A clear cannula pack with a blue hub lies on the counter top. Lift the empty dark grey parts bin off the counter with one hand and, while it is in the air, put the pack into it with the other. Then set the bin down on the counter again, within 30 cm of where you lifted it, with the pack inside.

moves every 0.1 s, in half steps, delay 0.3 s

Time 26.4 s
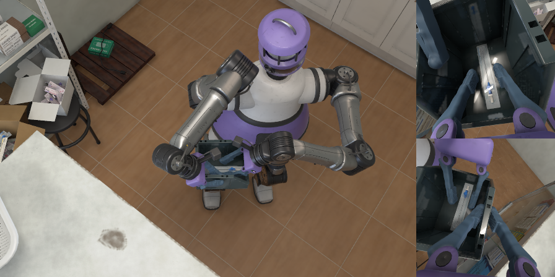C564 R523790359564577504506501400004e531742423 L525803374429571496497503600033e633804387

L514478501
L526456502
L534444502
L538438503
L544432505
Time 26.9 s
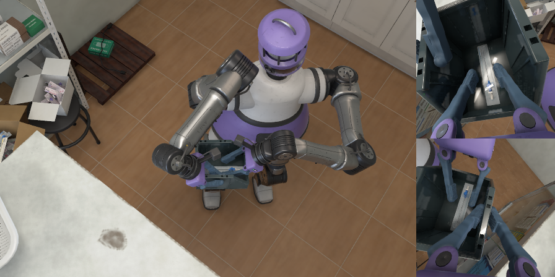C564 R522790359564577504506501400004e531742423 L527800374429571496497503600033e633803387

R495500497500502500500 L550428506
R469500484500512500500 L563436513
R439502471500522500500 L571448521e542488506
R419504462502528500500 L564464524e540500504
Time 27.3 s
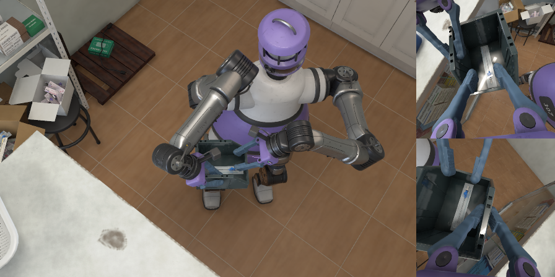C564 R522790359564577504506500400004e531742423 L536786375429571496497503600033e637796389

R409504457500532500500 L551480521e536500505
R408506457500534500500 L528490511502502500500e522500503
R408504457500534502500
R408504457500534502500
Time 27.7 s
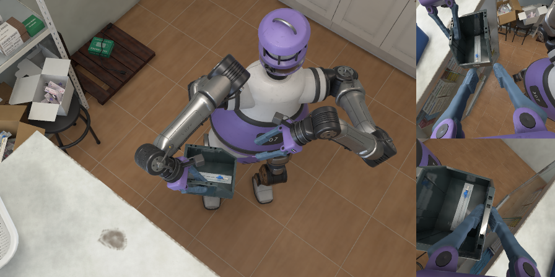C564 R508790352564577494489501401004e525742419 L550775379429570495497503600033e645792390

R408504457500534500500
R408504457500534500500
R408504457500534500500
R408504457500534500500
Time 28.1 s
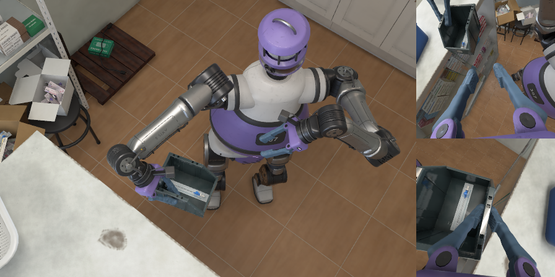C564 R488791343560577477464501407004e514743412 L553775380429570497498502600033e648792391

R408504457500532500500
R408504457500532502500
R407502459500534502500
R409502457498534500500
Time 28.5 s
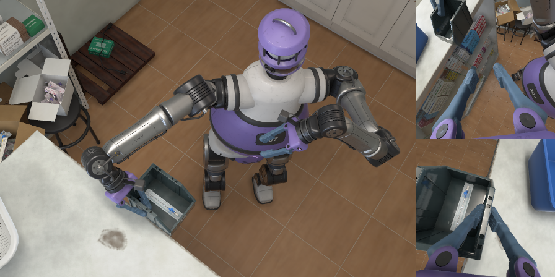C564 R467792333552577463442501419004e502747405 L553775380429570497498502600033e648792390

R408504457498534500500
R408504457498534500500
R411506460500532500500
R422516465500528500500
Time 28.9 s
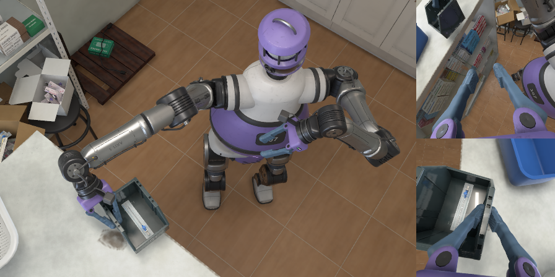C564 R447793324541577452423501436004e490754399 L553775380429570497498502600033e648792390

R437528470498524501500
R462540480498516501500
R485546492
R499540498
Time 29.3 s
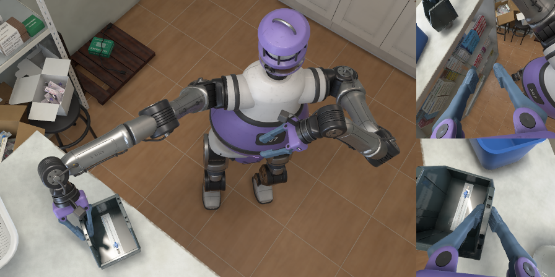C564 R428796316529577444411501455004e477763394 L552775380429570497498502600033e648792390

R500528498e500500500
R500514500
R500504502
hold
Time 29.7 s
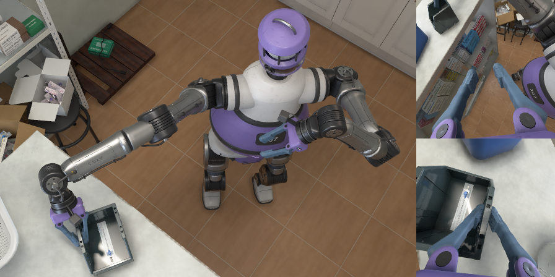C564 R425805314526577442409500459004e476766392 L553775380429570497498502600033e648792391

R502500500
hold
R500500500500500500534
hold
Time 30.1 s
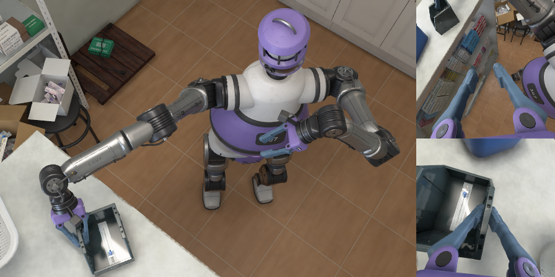C564 R425806314526577442409500459004e475766392 L553775380429570497498502600033e648792390

hold
hold
hold
hold
R500496502
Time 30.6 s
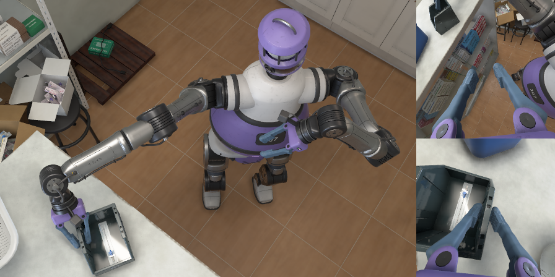C564 R425806314526577442409500459027e475766392 L553775380429570497498502600033e648792390

R495478513
R488456526
R484440533
R485432536 L500500502
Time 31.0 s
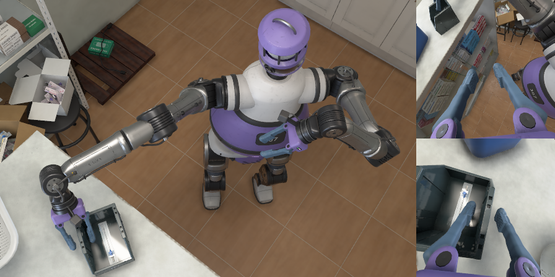C564 R425806314526577442409500459040e475766393 L553775380429570497498502600033e648792390

R486424534
R487418530
R488424526
R490440522
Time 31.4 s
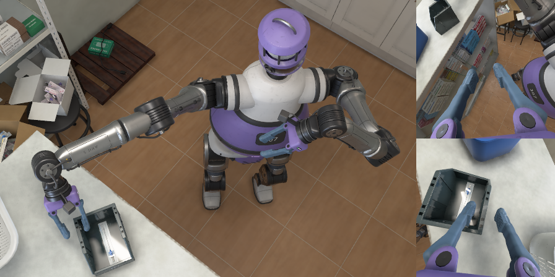C564 R422794320526577442409500459040e473763397 L553775380429570497498502600033e648792390

R495466513
hold
hold
hold
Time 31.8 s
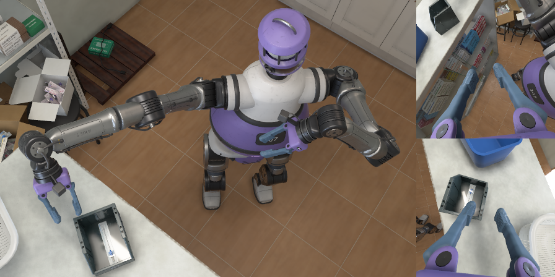C564 R419778326526577442409500459040e466763402 L553775380429570497498502600033e648792390

hold
hold
hold
hold
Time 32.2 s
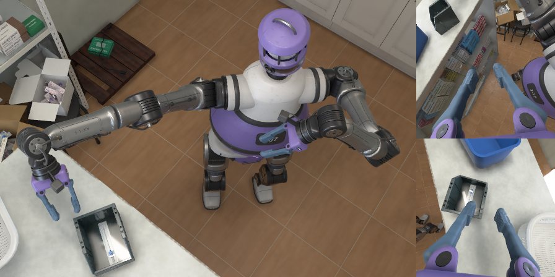C564 R419777327526577442409500459040e465764403 L553775380429570497498502600033e648792390

hold
hold
hold
hold
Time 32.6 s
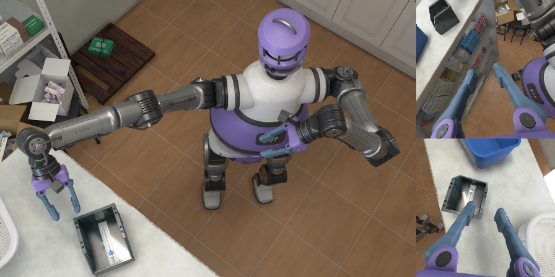C564 R419777327526577442409500459040e465764403 L553775380429570497498502600033e648792390

hold
hold
hold
hold
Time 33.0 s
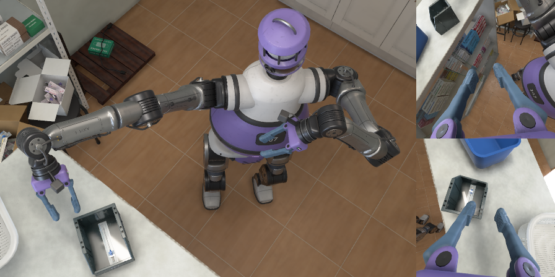C564 R419777327526577442409500459040e465764403 L553775380429570497498502600033e648792390

done
